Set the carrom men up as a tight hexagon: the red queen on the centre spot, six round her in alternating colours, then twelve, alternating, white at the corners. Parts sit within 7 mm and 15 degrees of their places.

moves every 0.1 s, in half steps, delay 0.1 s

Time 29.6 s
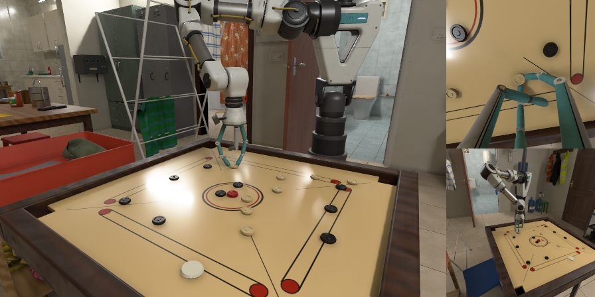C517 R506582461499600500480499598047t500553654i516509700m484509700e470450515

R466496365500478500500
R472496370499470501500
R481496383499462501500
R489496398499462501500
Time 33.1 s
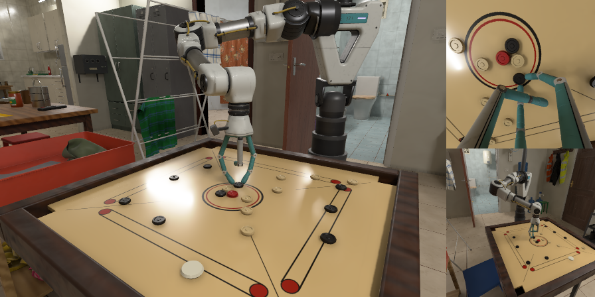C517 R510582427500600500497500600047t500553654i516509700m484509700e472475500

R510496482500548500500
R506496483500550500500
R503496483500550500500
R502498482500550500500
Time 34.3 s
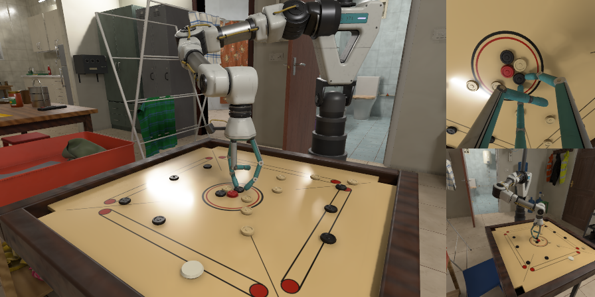C517 R511582420500600500555500583047t500553654i516509700m484509700e474479496

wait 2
R505482506500504500500
R508468506500512500500
R510460499500522500500
R513466488500532500500
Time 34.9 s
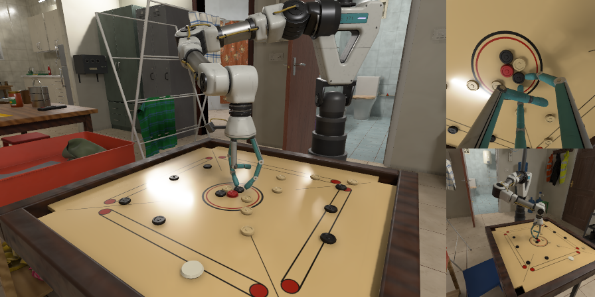C517 R511579421500600500559500580047t500553654i516509700m484509700e473477496

R516476474500538500500
R518488464501542501500
R520494460501544501500
R518496458501544501500
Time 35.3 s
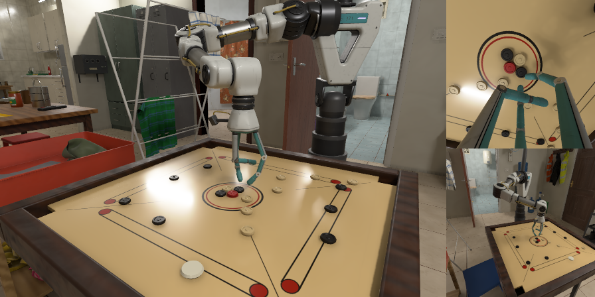C517 R513577417500600500573500568047t500553654i516509700m484509700e475480492

R518498458499544501500
R518502458499544501500
R517508462499544501500
R515512467500542500500
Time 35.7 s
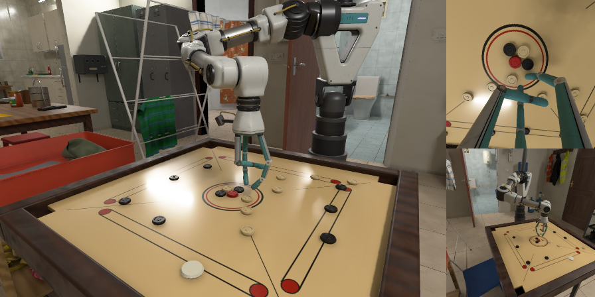C517 R516577410500600500587500549047t500553654i516509700m484509700e478485487

R511510476500530500500
hold
hold
R501498501499502501500
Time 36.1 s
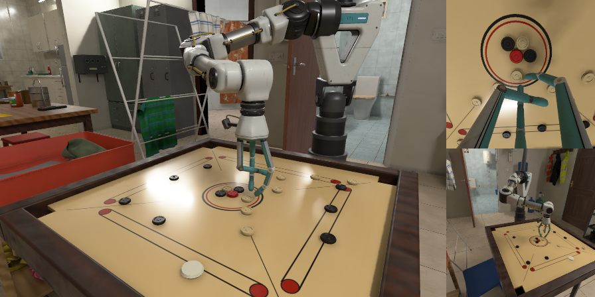C517 R517579406500600501594500535047t500553654i516509700m484509700e479488484

hold
hold
R501508501
R501518501
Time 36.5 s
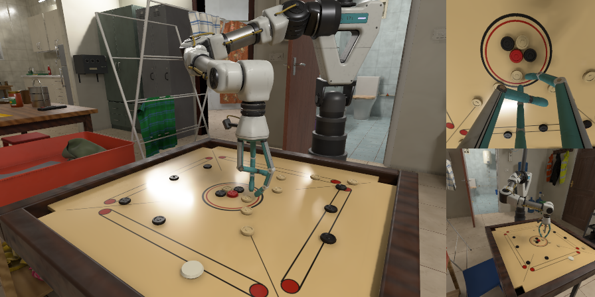C517 R517579406500600500594500534047t500553654i516509700m484509700e479488485

R497520500
R490514498500502500500
R485504495500514500500
R483500494500526500500
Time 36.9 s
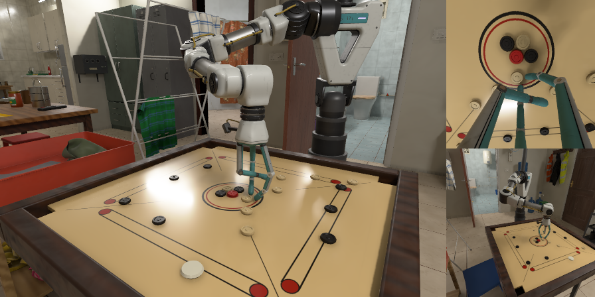C517 R516582406500600500594500534047t500553654i516509700m484509700e480489484

R482498492500538500500
R480498494500544500500
R479498492500548500500
R480496494499550501500
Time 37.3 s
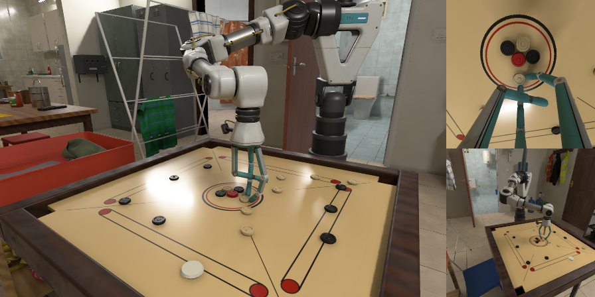C517 R513582404500600501599500515047t500553654i516509700m484509700e480489485

R480496494499550501500
R479496495499550501500
R477498496500550500500
R479498498500550500500
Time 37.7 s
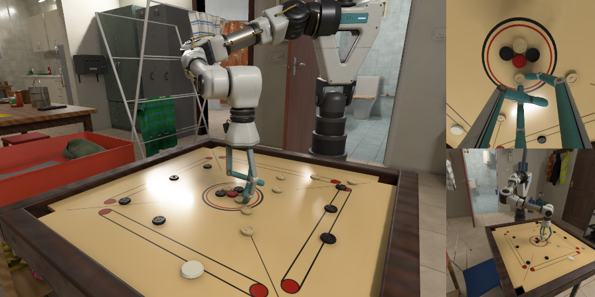C517 R509582403500600500599500485047t500553654i516509700m484509700e479489485

R480496499500550500500
R479496501500552500500
R479496504500552500500
R479498506500550500500
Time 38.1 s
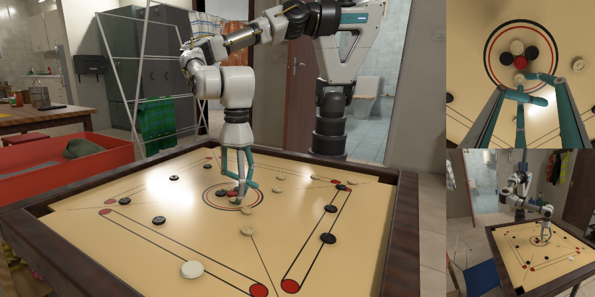C517 R506582403500600500591500458047t500553654i516509700m484509700e479489486

R481498509500550500500
R483496511500550500500
R484496512499546501500
R487496512499542501500
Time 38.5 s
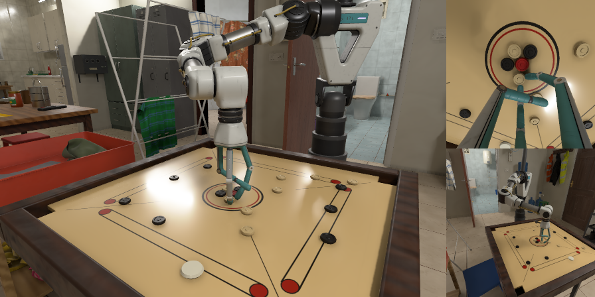C517 R503582404500600501578500438047t500553654i516509700m484509700e478488488

R491498511500528500500
R496498507500516500500
hold
hold
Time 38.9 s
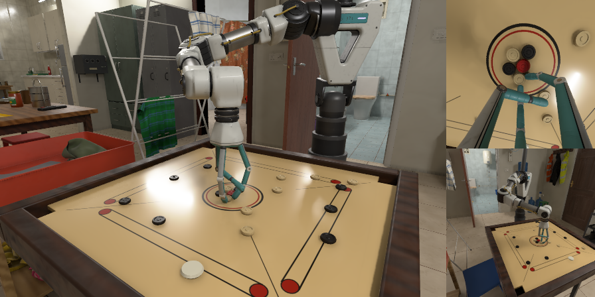C517 R501582405500600500568500427047t500553654i516509700m484509700e478488489

hold
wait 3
R501494501
hold
hold
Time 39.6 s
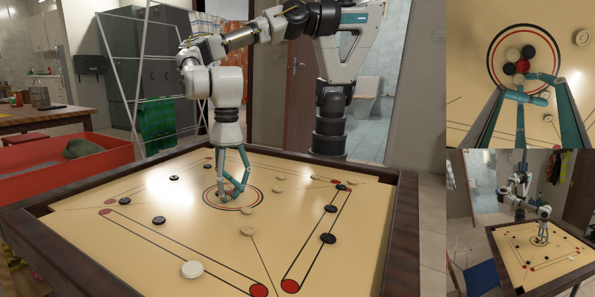C517 R501582405500600500568500426047t500553654i516509700m484509700e478487489

R509482495500506500500
R519468485500510500500
R538462470
R557466455
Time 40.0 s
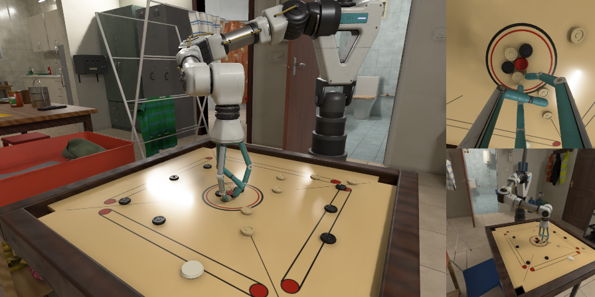C517 R503579403500600500565500424047t500553654i516509700m484509700e478488487

R576476437
R592486425500502500500e548538417
R599494418
R602496416
